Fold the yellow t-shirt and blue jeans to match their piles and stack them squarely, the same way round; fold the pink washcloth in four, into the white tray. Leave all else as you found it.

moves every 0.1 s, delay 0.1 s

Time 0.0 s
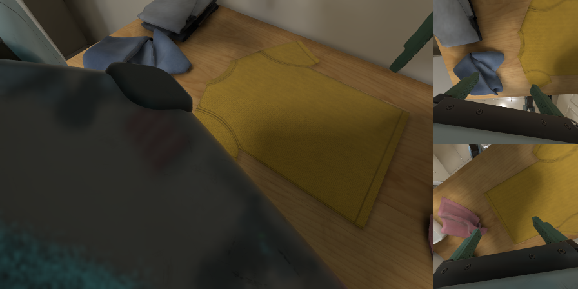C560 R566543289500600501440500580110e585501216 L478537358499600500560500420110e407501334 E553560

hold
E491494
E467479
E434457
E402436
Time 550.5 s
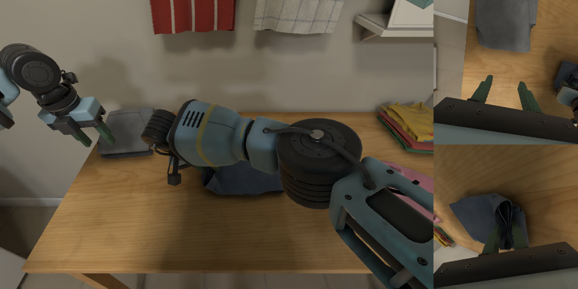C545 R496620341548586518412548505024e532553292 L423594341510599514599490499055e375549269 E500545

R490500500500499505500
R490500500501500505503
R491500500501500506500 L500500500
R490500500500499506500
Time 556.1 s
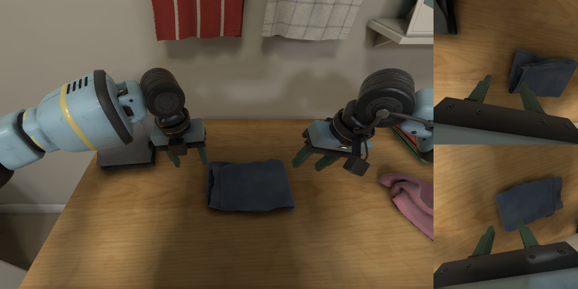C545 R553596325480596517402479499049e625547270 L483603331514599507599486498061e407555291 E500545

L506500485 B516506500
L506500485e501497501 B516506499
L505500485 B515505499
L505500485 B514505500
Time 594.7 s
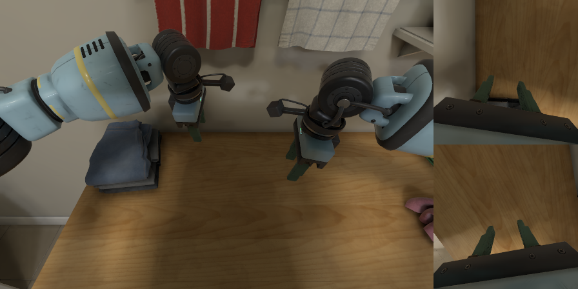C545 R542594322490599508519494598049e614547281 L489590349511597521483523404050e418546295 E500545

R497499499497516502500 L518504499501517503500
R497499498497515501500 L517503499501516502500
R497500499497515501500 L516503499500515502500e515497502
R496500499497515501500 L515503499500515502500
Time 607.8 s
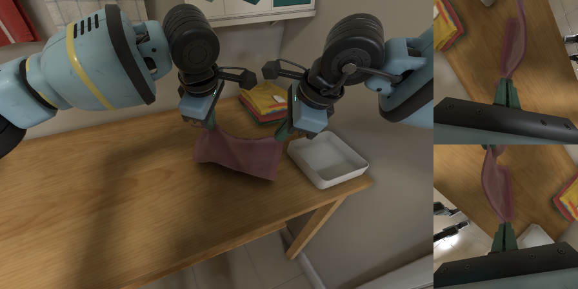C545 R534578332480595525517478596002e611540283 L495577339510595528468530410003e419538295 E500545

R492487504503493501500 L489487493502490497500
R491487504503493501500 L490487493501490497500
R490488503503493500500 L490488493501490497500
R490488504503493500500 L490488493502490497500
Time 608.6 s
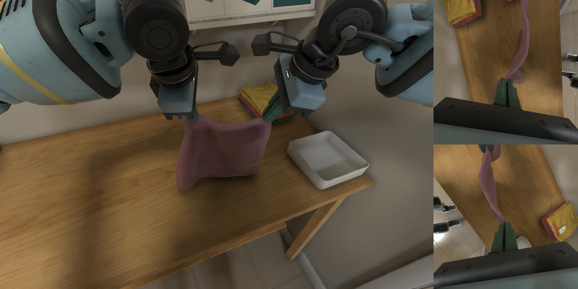C545 R525567335473592528497470595002e606535286 L486567333509593536498536407003e409535292 E500545

R490493503503493501500 L490493494501491498500
R491493503503494501500 L491493493502491497500
R491494503502494500500 L492494493502491497500
R491495503502494500500 L492494494501492498500
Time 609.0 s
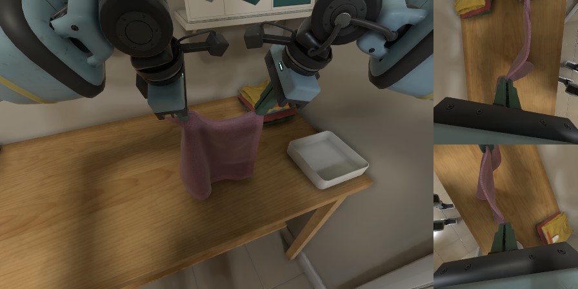C545 R521563337469591529488466593002e603535287 L482563330508592539512538409003e405534290 E500545

R491495503502494500500 L493495495501493498500
R491496503502495500500 L493496495501493498500
R491497502502495501500 L493497495501493498500
R491497502502495501500 L494498495501493498500
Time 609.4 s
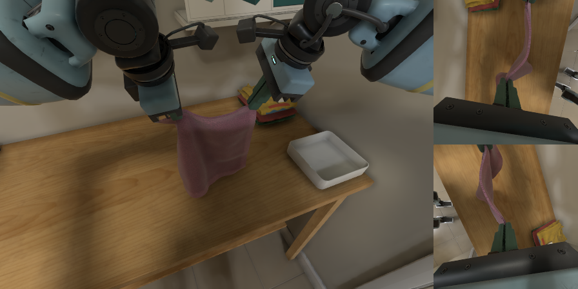C545 R517561338467590529480464591002e600534289 L479561328506590542524540411003e402533289 E500545

R492498502502496500500 L495499495501494498500
R493499502502496500500 L495499496501494498500
R494499502502496500500 L495499497501494498500
R494499501501496500500 L495499497501495498500
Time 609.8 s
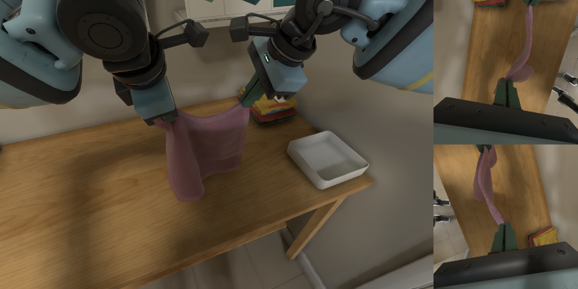C545 R513560339465589529474461588002e598534290 L476560326505590544533540415003e400533288 E500545

hold
hold
hold
hold
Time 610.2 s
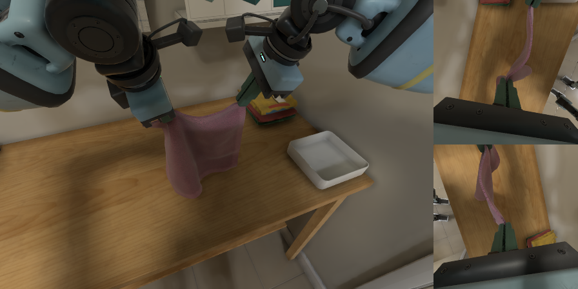C545 R512560339464589529471460587002e597534290 L475560325504589545538540417003e399533287 E500545

hold
hold
hold
hold
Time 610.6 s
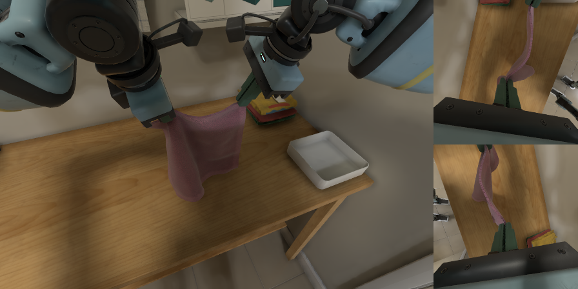C545 R512560339464589529471460587002e597534290 L475560325504589545538540417003e399533287 E500545

hold
hold
hold
hold
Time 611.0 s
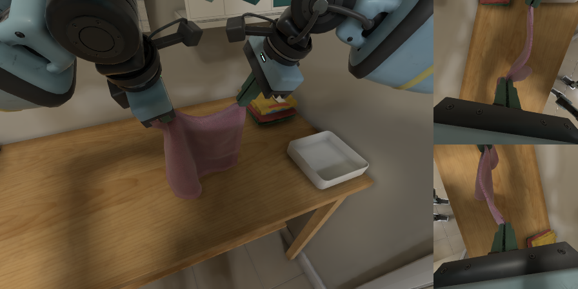C545 R512560339464589529471460587002e597534290 L475560325504589545538540417003e399533287 E500545

hold
hold
hold
hold
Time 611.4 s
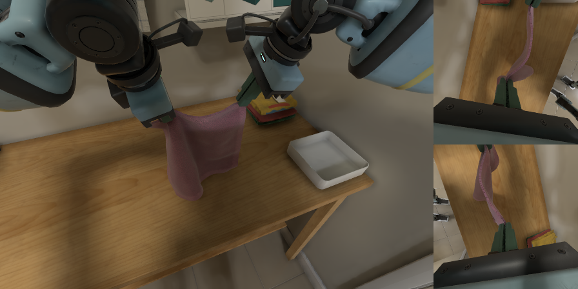C545 R512560339464589529471460587002e597534290 L475560325504589545538541417003e399533287 E500545

hold
hold
hold
hold
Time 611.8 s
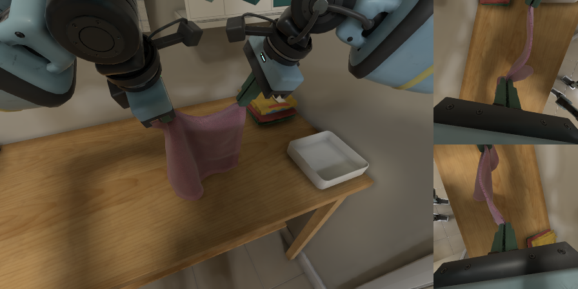C545 R512560339464589529471460587002e597534290 L475560325504589545538541417003e399533287 E500545

hold
hold
hold
hold
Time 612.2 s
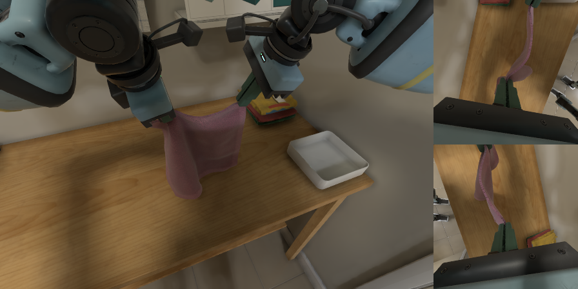C545 R512560339464589529471460587002e597534290 L475560325504589545538540417003e399533287 E500545

hold
hold
hold
hold
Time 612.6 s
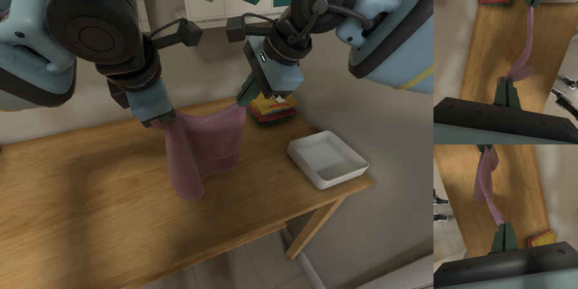C545 R512560339464589529471460587002e597534290 L475560325504589545538540417003e399533287 E500545

hold
hold
hold
hold
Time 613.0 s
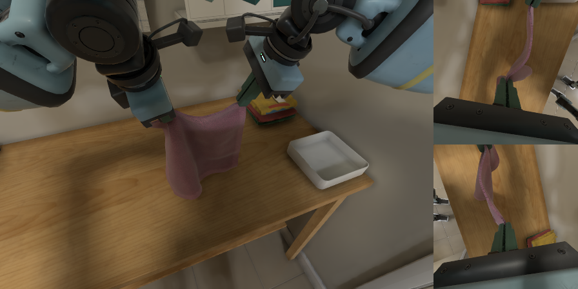C545 R512560339464589529471460587002e597534290 L475560325504589545538540417003e399533287 E500545

hold
hold
hold
hold
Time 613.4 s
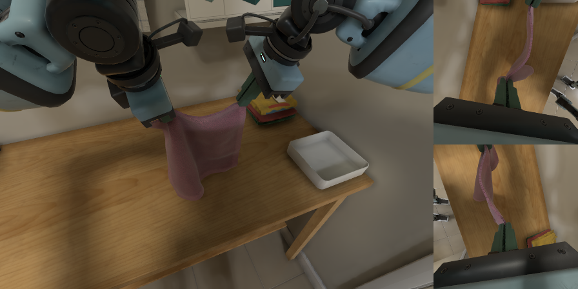C545 R512560339464589529471460587002e597534290 L475560325504589545538540417003e399533287 E500545

hold
hold
hold
hold
